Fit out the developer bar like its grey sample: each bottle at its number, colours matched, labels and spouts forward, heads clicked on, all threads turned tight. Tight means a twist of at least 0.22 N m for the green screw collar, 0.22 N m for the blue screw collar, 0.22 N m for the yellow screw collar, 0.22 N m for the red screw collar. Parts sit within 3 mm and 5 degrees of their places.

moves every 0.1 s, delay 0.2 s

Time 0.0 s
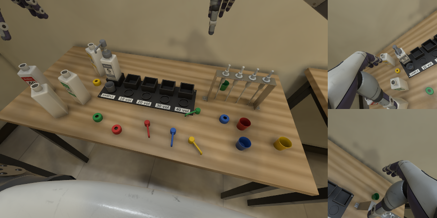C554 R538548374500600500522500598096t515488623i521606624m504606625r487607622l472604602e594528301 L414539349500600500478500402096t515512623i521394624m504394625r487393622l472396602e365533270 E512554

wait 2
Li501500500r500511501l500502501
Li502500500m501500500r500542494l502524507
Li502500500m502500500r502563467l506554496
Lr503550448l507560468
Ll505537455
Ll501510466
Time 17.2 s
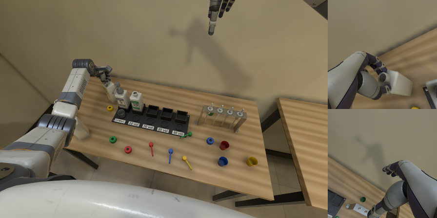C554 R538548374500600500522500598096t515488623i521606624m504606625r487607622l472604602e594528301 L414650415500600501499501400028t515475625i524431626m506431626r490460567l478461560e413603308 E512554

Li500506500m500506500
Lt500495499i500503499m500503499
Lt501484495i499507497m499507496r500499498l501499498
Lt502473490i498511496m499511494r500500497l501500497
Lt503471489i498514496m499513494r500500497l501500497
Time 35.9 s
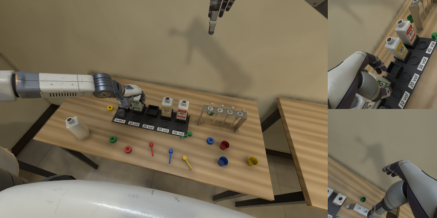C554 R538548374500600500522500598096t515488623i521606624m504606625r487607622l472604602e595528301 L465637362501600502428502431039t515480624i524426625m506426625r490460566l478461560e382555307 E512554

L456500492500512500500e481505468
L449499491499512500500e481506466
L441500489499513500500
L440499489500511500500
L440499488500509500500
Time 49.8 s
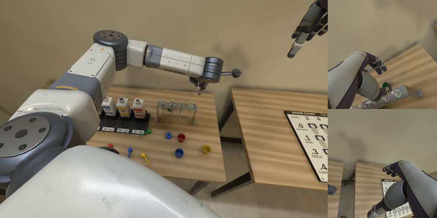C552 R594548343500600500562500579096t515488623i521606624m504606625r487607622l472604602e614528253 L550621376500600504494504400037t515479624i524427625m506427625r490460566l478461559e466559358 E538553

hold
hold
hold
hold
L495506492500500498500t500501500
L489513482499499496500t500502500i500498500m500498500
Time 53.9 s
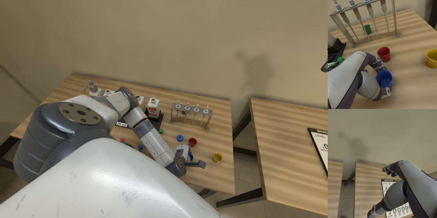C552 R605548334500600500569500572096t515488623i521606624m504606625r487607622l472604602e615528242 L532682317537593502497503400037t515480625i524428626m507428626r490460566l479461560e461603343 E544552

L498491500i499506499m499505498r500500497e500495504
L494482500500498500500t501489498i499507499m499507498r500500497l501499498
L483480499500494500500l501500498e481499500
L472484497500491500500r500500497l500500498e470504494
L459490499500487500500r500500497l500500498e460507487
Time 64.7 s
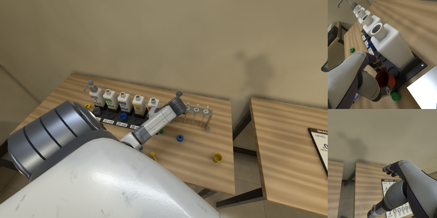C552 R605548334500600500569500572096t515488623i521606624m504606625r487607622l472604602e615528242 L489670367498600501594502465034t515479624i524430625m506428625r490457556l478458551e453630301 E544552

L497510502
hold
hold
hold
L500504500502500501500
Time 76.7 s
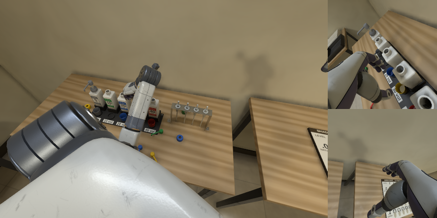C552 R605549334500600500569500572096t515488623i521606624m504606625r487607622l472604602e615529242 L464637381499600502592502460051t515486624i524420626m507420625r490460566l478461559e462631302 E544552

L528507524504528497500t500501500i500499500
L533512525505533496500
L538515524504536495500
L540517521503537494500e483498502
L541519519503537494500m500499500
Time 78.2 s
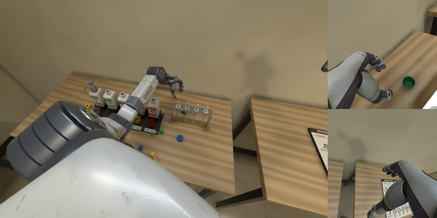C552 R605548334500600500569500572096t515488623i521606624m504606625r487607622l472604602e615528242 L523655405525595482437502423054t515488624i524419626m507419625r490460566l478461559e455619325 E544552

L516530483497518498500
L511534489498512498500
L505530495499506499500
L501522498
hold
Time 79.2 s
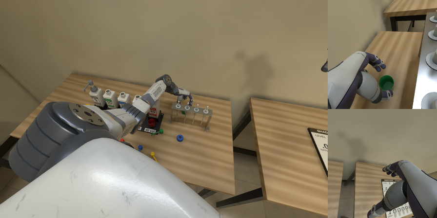C552 R605548334500600500569500572096t515488623i521606624m504606625r487607622l472604602e615528242 L534674396519593468411503454054t515488624i524419626m507418625r490460566l478461559e468615332 E544552

L499520500t501494500i500503500m500503500r500500499l501500499
L500516500t500499500i500501500m499500500r499500500l501500500
L500509500t500496500i500503500m500503500
Lt500501500i500501500m500501500r500500501
Lt500501500
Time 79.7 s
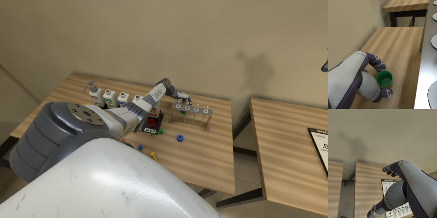C552 R605548334500600500569500572096t515488623i521606624m504606625r487607622l472604602e615528242 L534682396520593468411503454049t515484624i524420626m506420625r490460565l479461559e471613333 E544552

Li500499500
Lt500495500i500506500m500505500
Lt500495500
Lt500495500i500506500m500505500
Lt500496500i500506500m500505500
Lt500496500i500506500m500505500
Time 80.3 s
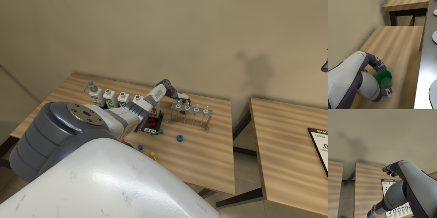C552 R605548334500600500569500572096t515488623i521606624m504606625r487607622l472604602e615528242 L534682396519593468411503454041t515482624i524426626m506425625r490460566l479461559e471613333 E544552

Lt500501500i500501500m500505500
Lt500496499i499502499m500501499r500500499
Lt501490498i499504499m500502499r500500498l500500498
Lt501485497i499506498m500503498r500500497
Lt501487498m500505499r500500497l501500497
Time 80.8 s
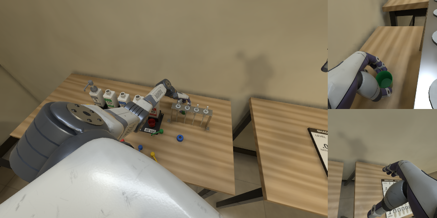C552 R605548334500600500569500572096t515488623i521606624m504606625r487607622l472604602e615528242 L534682396519593468411503454037t515482625i524430626m506430626r490460566l479461559e471613333 E544552

L500498500i499507499r500500497
L500488500r500500497l501500498
L499475501500499500500m500506498r500500497l500500498
L496460503500496500500
L492450505500492500500r500500497l500500498
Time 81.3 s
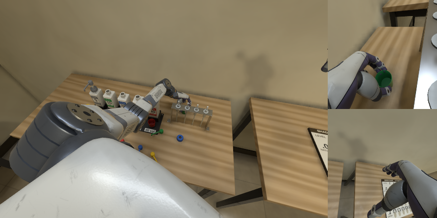C552 R605548334500600500569500572096t515488623i521606624m504606625r487607622l472604602e615528242 L534680396520593468411503454035t515479624i524430626m506429625r490460562l479461556e470614332 E544552

L485451509500485500500
L480460513499478500500r500499498l500499498
L474472517499472500500e480509485
L470483518500469500500e484511481
L464488515500466500500t500488498m500505499r499499499l500499499e484513477
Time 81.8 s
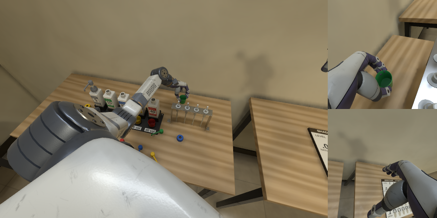C552 R605548334500600500569500572096t515488623i521606624m504606625r487607622l472604602e615528242 L528657401525593473424502435035t515479624i524430626m507429625r491460558l479460553e457617328 E544552

L459488511500464500500e486514473
L455488506500464500500e491514471
L452487503500463500500r500499499
L449487500500463500500
L448487498500463500500
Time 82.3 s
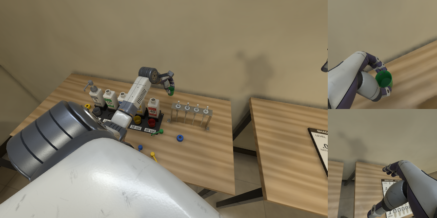C552 R605548334500600500569500572096t515488623i521606624m504606625r487607622l472604602e615528242 L508649408537593494477503403035t515479624i524430626m507429625r490459557l478459552e450624315 E544552

L447487496500463500500
L446487495499463501500
L445487493499463501500
L443486492500463500500
L443486490500465500500
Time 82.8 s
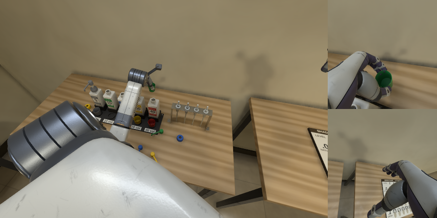C552 R605548334500600500569500572096t515488623i521606624m504606625r487607622l472604602e615529242 L479641408532593519544503410035t515479624i524430626m507429625r490458556l478459551e453630303 E544552

L443486489499467501500
L442486486499470501500e501499506
L443487483499474500500e495499504
L447488479499482500500e489499499
L452491476499489500500e485500492
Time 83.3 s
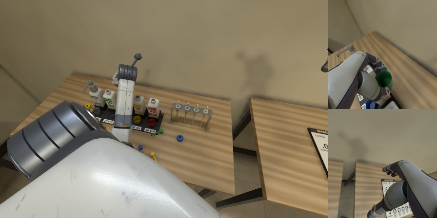C552 R605548334500600500569500572096t515488623i521606624m504606625r487607622l472604602e615528242 L447633403514592536589504455035t515479624i524430626m507429625r490458556l478459551e457631301 E544552

L459502477499495500500
L467514479
L475533483
L480548487500500501500
L486558490e499504469
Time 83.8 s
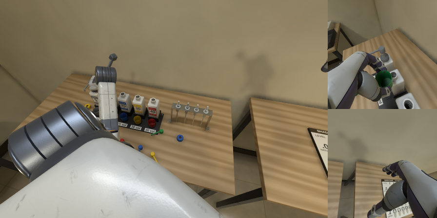C552 R605548334500600500569500572096t515488623i521606624m504606625r487607622l472604602e615528242 L422632391508593537596503472035t515479624i524430626m507429625r490458556l478459551e451632295 E544552

L491561493e501503475
L495559496e504502483
L497553498e505501490
L499540500e504500495
L500528500e502500498
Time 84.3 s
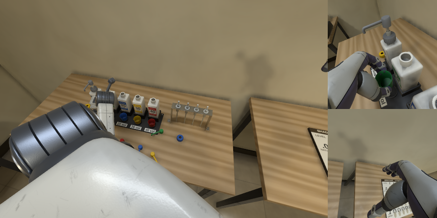C552 R605548334500600500569500572096t515488623i521606624m504606625r487607622l472604602e615528242 L415662386507593537596503472035t514479624i524430626m507429625r490458556l478459551e451633281 E544552

L500514499
hold
Lt502488498i500506499m499505498r500499499
hold
L501500501
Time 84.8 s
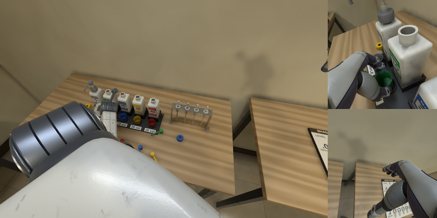C552 R605548334500600500569500572096t515488623i521606624m504606625r487607622l472604602e615528242 L415675386507593537596504472035t514479624i524430626m507429625r490458556l478459551e452634279 E544552

L501504503499500500500
L500509504497500500500
L500513503
L500514501
L500509500
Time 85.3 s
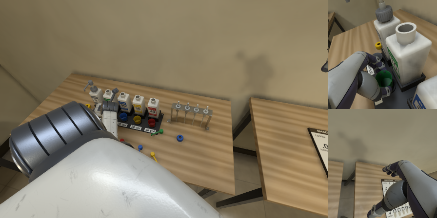C552 R605548334500600500569500572096t515488623i521606624m504606625r487607622l472604602e615528242 L415677387507593535596503472034t515479624i524430626m506429625r490457556l478459551e452634281 E544552

hold
L500500500
hold
Lt500491498i499505499m500504499
Lt500497500i500502500m500501500
Lt500501500i500499500m500499500
Lt500503500i500497500m500497500
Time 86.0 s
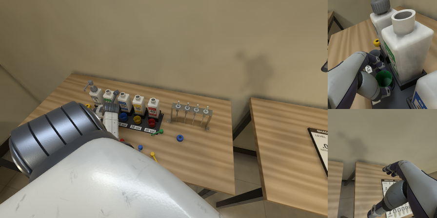C552 R605548334500600500569500572096t515488623i521606624m504606625r487607622l472604602e615528242 L415681387507594534596503472036t515480625i524430626m506429625r490457556l478459551e453634281 E544552

Lt500505500i500495500m500495500
Lt500508500i500490500m500492500r500502504l500501502
Lt500504500i500492500m500494500r500501504l500502505
Li499496499r500502507l500501504
Lt500499500
Lr500500503l501500502
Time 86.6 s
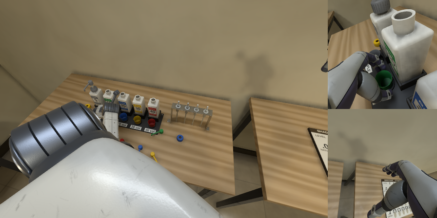C552 R605548334500600500569500572096t515488623i521606624m504606625r487607622l472604602e615528242 L415681387507594534596503472052t515487625i524420626m506420625r490459559l478460555e453634281 E544552

L500498500r500500502
L501489499r500500502l500500502
L503479497t500498500r500500502l500501503
L510474490499503500500t500499500i500501500m500501500l500500502
L519473482498506501500i500500501r500500501l501500501
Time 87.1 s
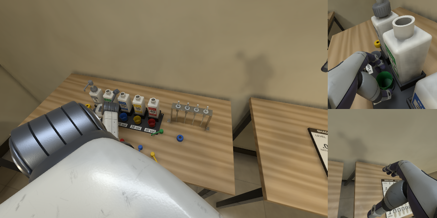C552 R605548334500600500569500572096t515488623i521606624m504606625r487607622l472604602e615528242 L415677387507594535596503472051t515486625i523420625m506420625r490460565l478460558e453634281 E544552

L531474475497508502500t500495499i500502500m500503499r500500499e490498472
L540476472496510502500t500497500i500503500m500503500r500501500e470493469
L547478475495511502500t500496500e457490478
L552479480495512502500t500499500i500503500m501502500r500500501e454488494
L555479486495512502500t500496500r500499500e455487511
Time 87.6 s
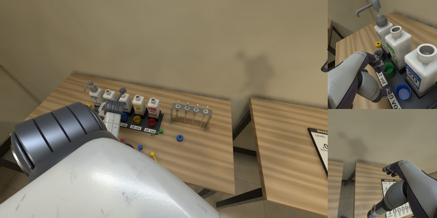C552 R605549334500600500569500572096t515488623i521606624m504606625r487607622l472604602e615528242 L430663375508595529591504460044t515482624i523422625m506423625r490460566l479461559e448633270 E544552

L557479489495512502500t500499500i500503500m500502500e468490524
L558479492495512503500t500497500e492498528
L558479494495512503500t499499500i500502500m500503500e513505529
L559477496495512503500t500497500m500501500e523507532
L558477498496511504500t500499500i500502500m500503500e528507534
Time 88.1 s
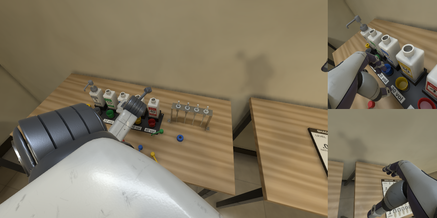C552 R605548334500600500569500572096t515488623i521606624m504606625r487607622l472604602e615528242 L461652368508598519580505441038t516479624i523426625m506426625r490459566l479461559e431628275 E544552

L558478500496511504500t500496500m500501500
L558479502496512504500t500499500i500503500m500503500e547507528
L558479506496512504500t500497500i500502500m500501500e551504527
L558479509497512504500t500499500i500503500m500503500
L554481515497511504500t500497499i500501500m500501500
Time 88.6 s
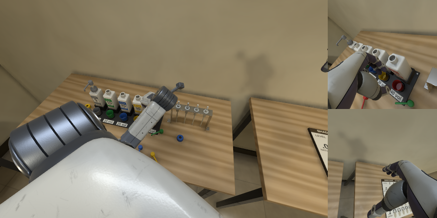C552 R605548334500600500569500572096t515488623i521606624m504606625r487607622l472604602e615528242 L492640367504599510565505424032t515476624i523429625m506429625r490459566l479461559e449632292 E544552

L549485520498510504500t500499500i500502500m500502500
L540491520498509503500t500497500
L528498515499506502500t500493499i500503499m500503499r500500498l500500498
L516507508500503500500t500499500i500501500m500501500r500501500l500501500
L507512503500502499500t499503500i500499500
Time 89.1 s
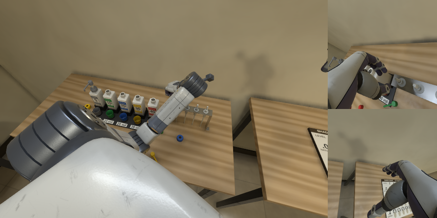C552 R605549334500600500569500572096t515488623i521606624m504606625r487607622l472604602e615528242 L517632375497600505550506413026t516473624i523432625m506432625r490459566l479461559e471628308 E544552

L501509500l500500501
L499503500500500500500
hold
hold
L501507499
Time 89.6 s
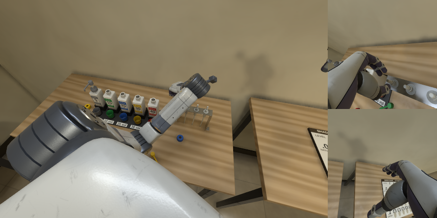C552 R605548334500600500569500572096t515488623i521606624m504606625r487607622l472604602e615528242 L520636377497600505548506412027t515474624i523432625m506432625r490460566l479461559e474628309 E544552

L501515499501500500500i500499500m500499500e494503496
L500519499t501496500i500501500m500501500r500499500e492503495
L499520499t500498500i500503500m500503500
L500518500t500498500i500501500m500501500
L500515500i500502500m500501500
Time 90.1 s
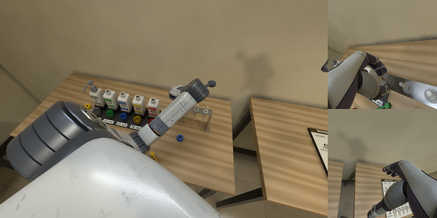C552 R605548334500600500569500572096t515488623i521606624m504606625r487607622l472604602e615529242 L520642377497600506548507412025t515472624i523432625m506432625r490460566l479461559e472628307 E544552

L500508500t500497500i500501500m500501500
Lt500500501
Lt500497500i500501500
Lt500501500
Lt500495500i500504500m500504500
hold
Li500504500m500504500
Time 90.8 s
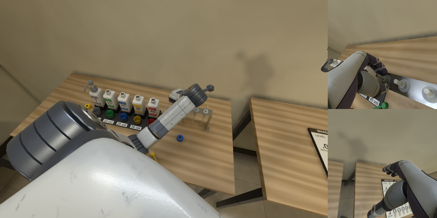C552 R605548334500600500569500572096t515488623i521606624m504606625r487607622l472604602e615528242 L520647377497600506548506412020t515470624i523435625m506435625r490459566l479461559e471629305 E544552

Lt500495500i500504500m500504500
Lt500495500i500504500m500504500
Lt500497500i500504500m500504500
Lt500501499i500504500m500499500
Lt500497499i500501500m500501500
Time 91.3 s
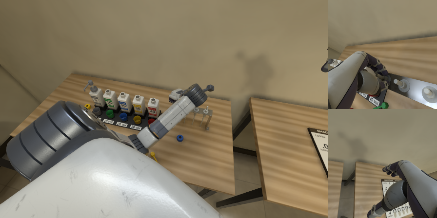C552 R605548334500600500569500572096t515488623i521606624m504606625r487607622l472604602e615528242 L520647377497600506548506412009t515464625i523441625m506440625r490459566l479461559e471629305 E544552

Lt501489497i500502499m500504498r500500499l500500499
Lt501483495i499504498m500507497r500500497l500500497
L500498500t501485495i499505498l501500497
L500488500m499507497r500500497
L500474500t501487496r500500497l501499498
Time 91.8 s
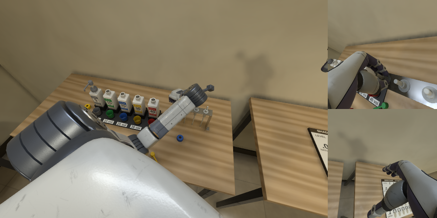C552 R605548334500600500569500572096t515488623i521606624m504606625r487607622l472604602e615528242 L520647377497600506548506412006t516462624i524443625m506441625r490459564l479461558e471629305 E544552

L500458500i499506498l500500498
L500446500m500508497r500500497l500500498
L501439501t501487495l500500498e543490503
L500437501t501485494i498507497m500509496r499499497l500499498e566488487
L499443499t501483493m500510495l500499498e566483486
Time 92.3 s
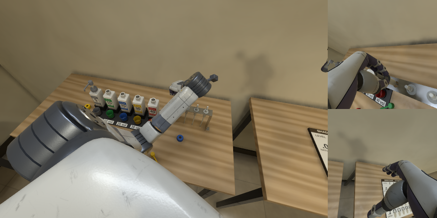C552 R605548334500600500569500572096t515488623i521606624m504606625r487607622l472604602e615528242 L520630377497600506548507412005t516462624i524443625m506441626r491460560l479460554e475627311 E544552

L495451499t501482493i498508497e551480494
L483460504r500499499l500499499e532482502
L468469509r500499499l500499499e516487509
L453479513t500488496i499505499m499508497e499494515
L442487514t501486495i499506498m499509496r500499499e485499519
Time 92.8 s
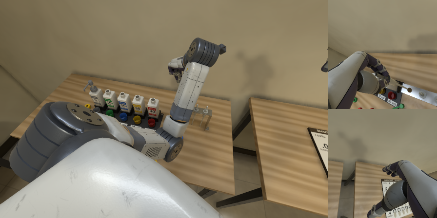C552 R605549334500600500569500572096t515488623i521606624m504606625r487607622l472604602e614528242 L517601378498600506548506412004t516461624i523443625m507441625r490459557l478459552e503618308 E544552

L438494515t501484494i499507497
L437498516t501482493i498508497m500510495
L437501516i498507497
L438502515500501500500
L437502515
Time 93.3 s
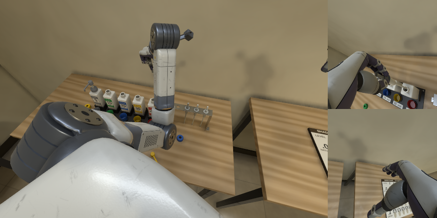C552 R605548334500600500569500572096t515488623i521606624m504606625r487607622l472604602e615529242 L487595385498600506548506412004t515462624i524444625m506441625r490457556l478458551e496617317 E544552

L437501516
L437501516e478495517
L437501516501500501500e491489519
L438502515e492486520
L441503515
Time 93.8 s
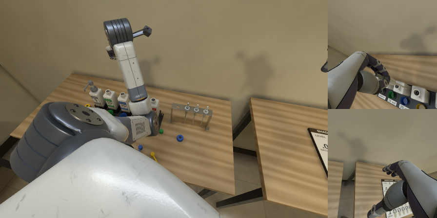C552 R605549334500600500569500572096t515488623i521606624m504606625r487607622l472604602e615529242 L453596393498600505547506412004t515462624i523443625m507441625r490457556l478458551e481616327 E544552

L446505513
L455508511
L471512507
L487513503
L498509501
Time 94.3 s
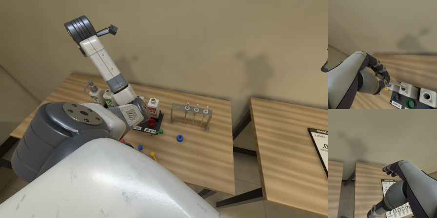C552 R605548334500600500569500572096t515488623i521606624m504606625r487607622l472604602e615529242 L423598401498600506547506412004t515462624i523443625m507441625r490457556l478458551e471610336 E544552

Lt500488496i499504499m499508497
hold
Lm499508496
L499501500i499505498
L500505499500500501500
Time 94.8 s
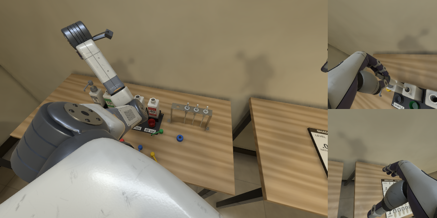C552 R605549334500600500569500572096t515488623i521606624m504606625r487607622l472604602e615529242 L419602402497600506547507412005t515462624i523443625m506441626r490457556l478458551e470612335 E544552

L500511499
L500517499
L500522500
L500533500
L500543500
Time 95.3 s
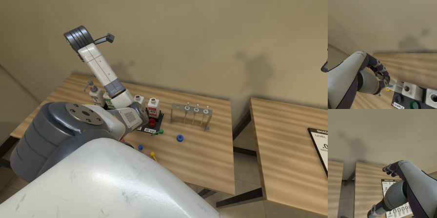C552 R605549334500600500569500572096t515488623i521606624m504606625r487607622l472604602e615528242 L419606401496600506547507412005t515462624i523443625m505441625r490457556l478458551e471614332 E544552

L500551500
L501552500
L501546499
L500538499
L500528500
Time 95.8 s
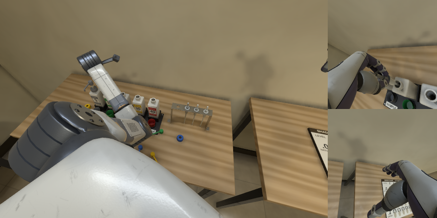C552 R605548334500600500569500572096t515488623i521606624m504606625r487607622l472604602e615529242 L419629402497600506547507412005t515462624i523443625m505441625r490457556l478458551e474622320 E544552

L500519500
L500509500
hold
hold
L500500501
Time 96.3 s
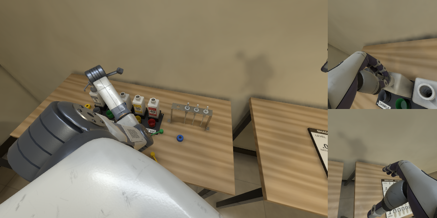C552 R605548334500600500569500572096t515488623i521606624m504606625r487607622l472604602e615529242 L419643401497600506547507412005t515462624i523443625m505441625r490457556l478458551e475625314 E544552

Lt500491497i499503499m500506498
L501500501t500497499i500501499m500502499
Lt500501500i500499500m500499500
Lt500503500i500497500m500497500
Lt500505500i500495500m500495500
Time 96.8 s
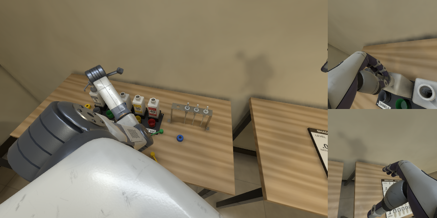C552 R605549334500600500569500572096t515488623i521606624m504606625r487607622l472604602e615529242 L419643402496600506547507412006t515462624i523443625m505441625r490457556l478458551e475625314 E544552

Lt500510500i500491501m500492500r500500503l501502502
Lt500507500i500494501m501495500r500501504l500502505
Lm501499500r500502507l500501504
L500498500r500501504l500501503
L500488500r500499503l500500502
